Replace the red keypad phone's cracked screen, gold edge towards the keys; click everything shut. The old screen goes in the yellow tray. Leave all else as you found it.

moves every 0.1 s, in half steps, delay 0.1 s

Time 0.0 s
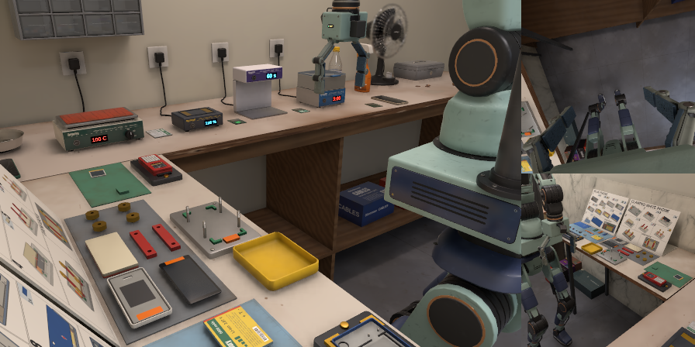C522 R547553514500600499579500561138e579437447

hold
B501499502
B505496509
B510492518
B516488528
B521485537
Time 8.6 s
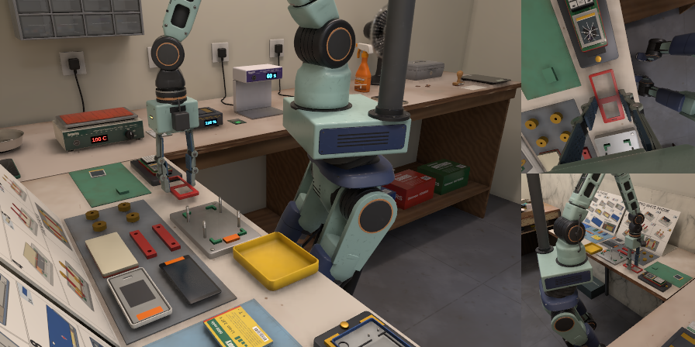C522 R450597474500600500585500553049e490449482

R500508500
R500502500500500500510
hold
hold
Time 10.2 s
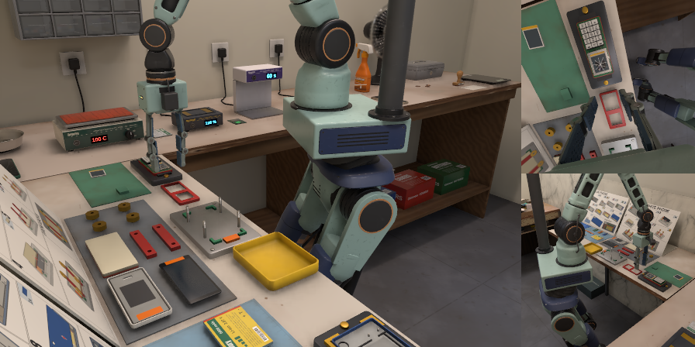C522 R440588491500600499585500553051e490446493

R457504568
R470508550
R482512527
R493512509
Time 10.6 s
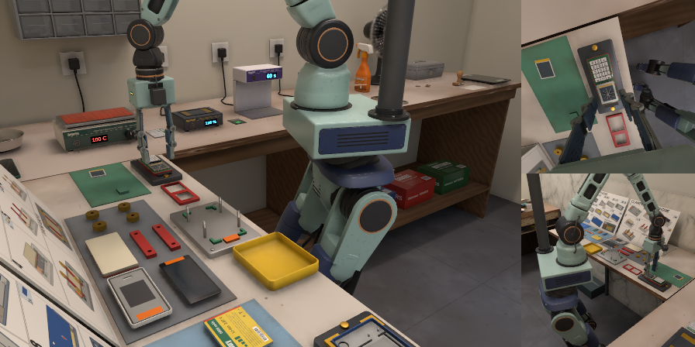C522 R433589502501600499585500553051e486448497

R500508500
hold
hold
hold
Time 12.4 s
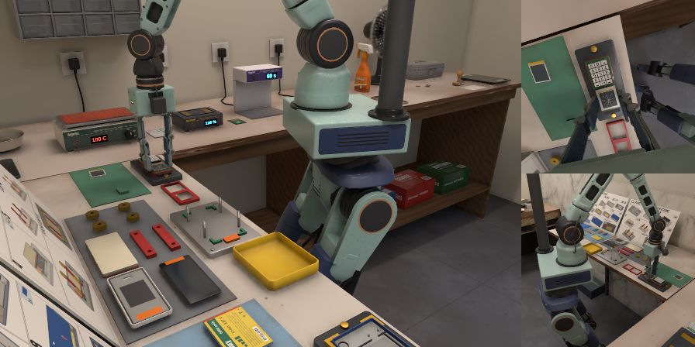C522 R433594502501600500585500553041e481451497

hold
hold
hold
R500492498
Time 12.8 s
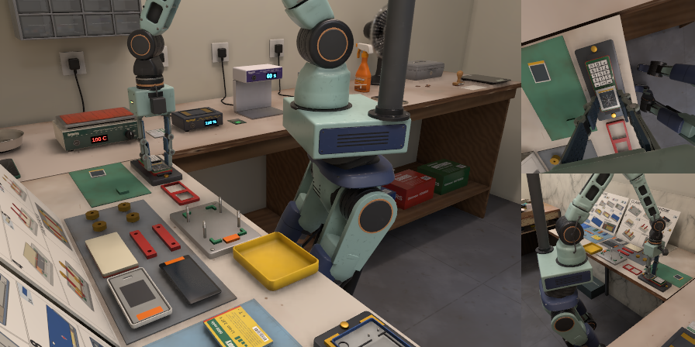C522 R433594502501600500585500553040e481451497

R500484498
R497478496
R489478494
R462480482
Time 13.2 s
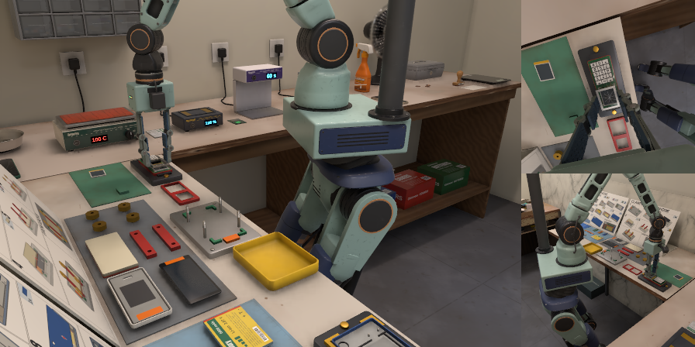C522 R432590501500600500585500553040e484449497

R435486466
R418504457
R415522456
R440540468500500502500
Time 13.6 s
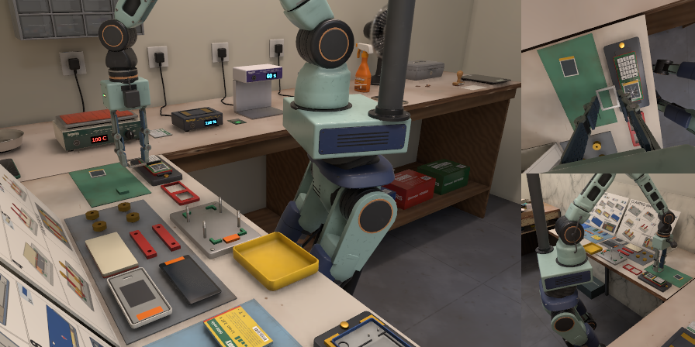C522 R418590494501600500585499553040e479454493

R469550483
R489542494
R498524498
R500508500
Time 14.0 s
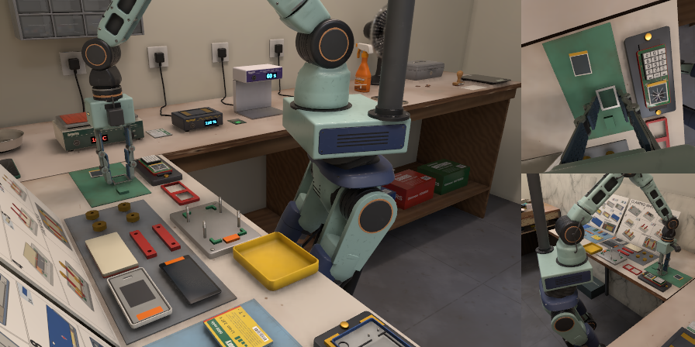C522 R411599491500600500585500553040e470463490

R500502502500500500510
hold
hold
hold
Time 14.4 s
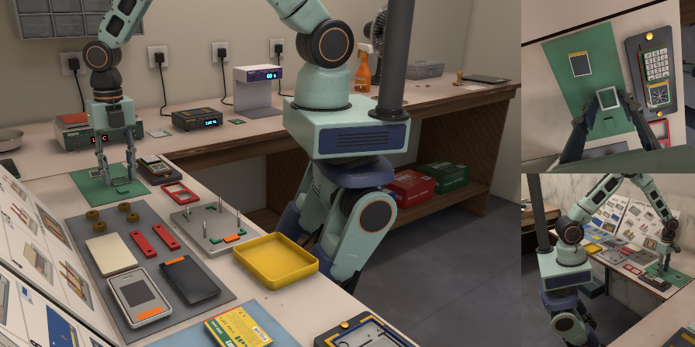C522 R411599491500600500585500553051e469463490

hold
hold
R500488500
R504472501
R520454509
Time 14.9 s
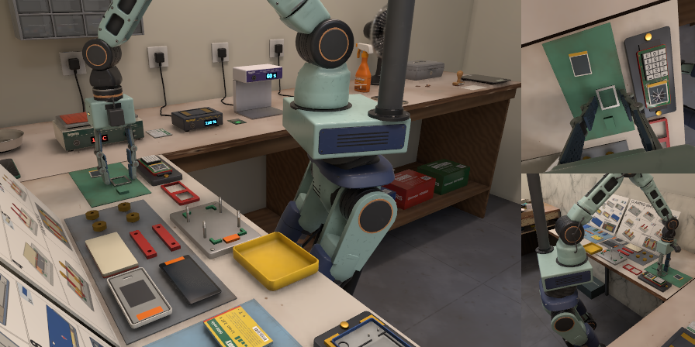C522 R411597491500600500585500553050e470462490

R540446520500500500495
R565460536
R585484544
R578502541
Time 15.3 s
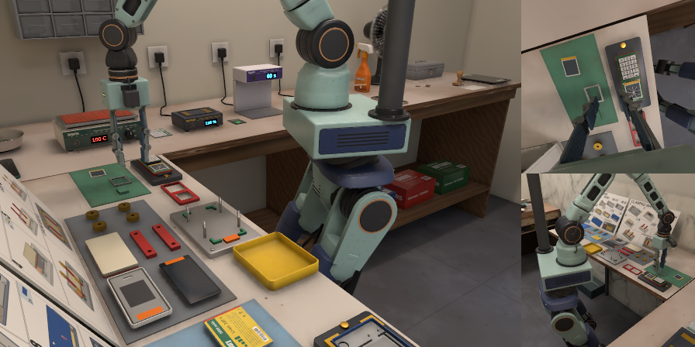C522 R422588497500600500585500553045e479453493

R558508531
R531512517
R511514506
hold
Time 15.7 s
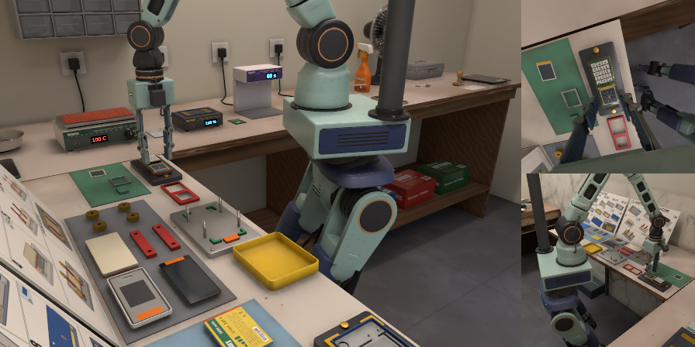C522 R433590502500600500585500553045e485449497

hold
R500500500
hold
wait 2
R500506500
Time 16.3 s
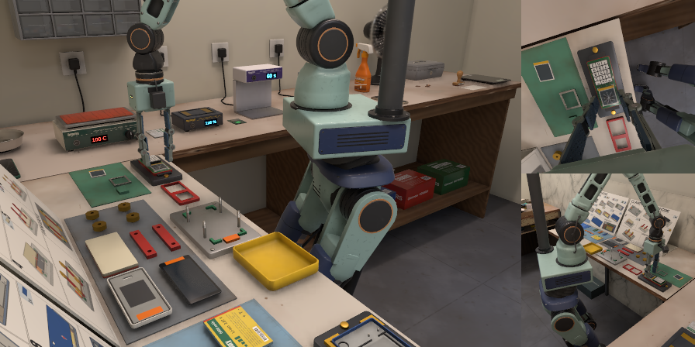C522 R433591502500600500585500553045e484449496

R500512500
R500514500
R500514500
R500510500
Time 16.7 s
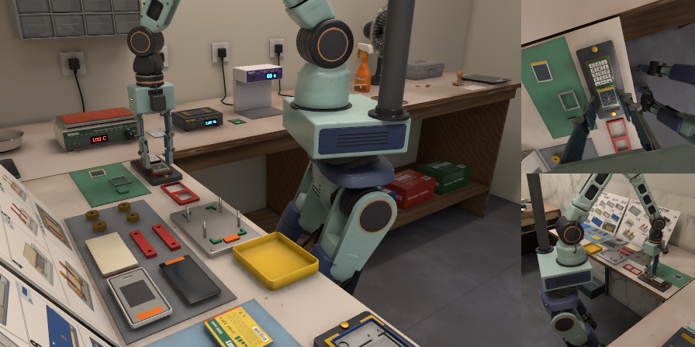C522 R433593502500600500585500553045e482451496

R500506500
hold
hold
R500502500500500500490
R500502500500500500490
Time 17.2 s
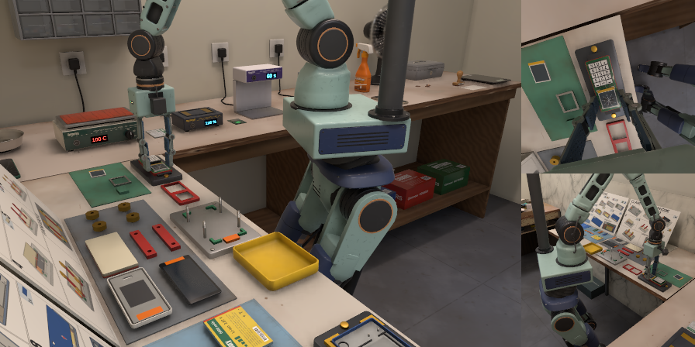C522 R433594502500600500585500553046e481451496

R500502500500500500490
R500502500500500500490
hold
hold
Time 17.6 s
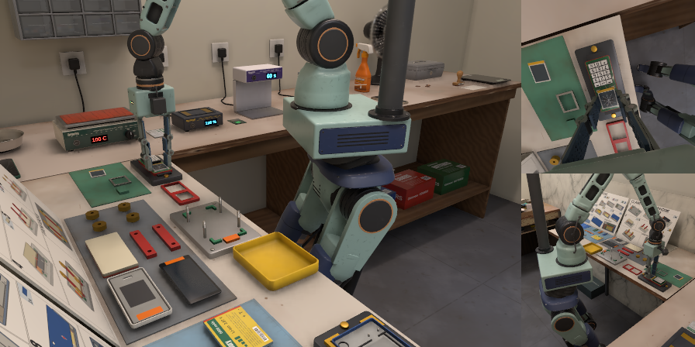C522 R433594502500600500585500553036e481451496

R500502500500500500492
hold
hold
hold
R500492500
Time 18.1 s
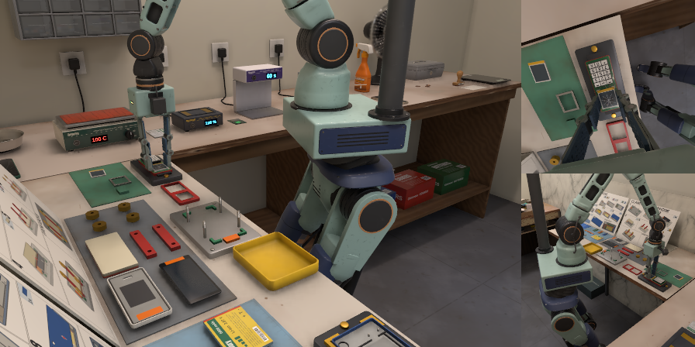C522 R433594502500600500585500553035e481451496

R502482498
R503462493
R510450486
R528448461500500500500
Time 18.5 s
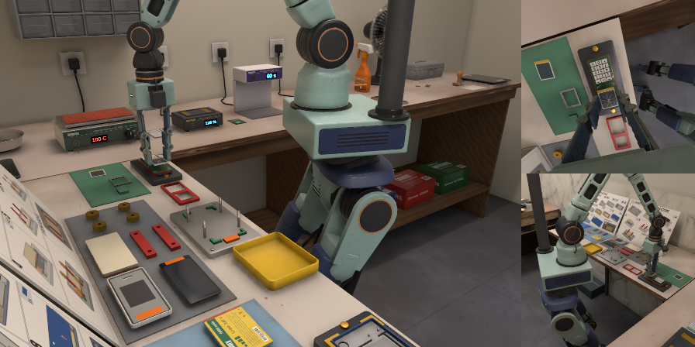C522 R434587501500600500585500553035e487447496

R544456436
R555474420
R558492413
R558500413
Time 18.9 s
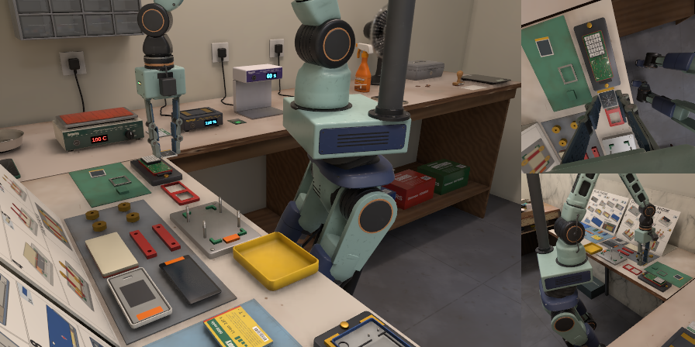C522 R443581487500600501585500553035e497443493

R560500413
R562500410
R560500411
R558500413
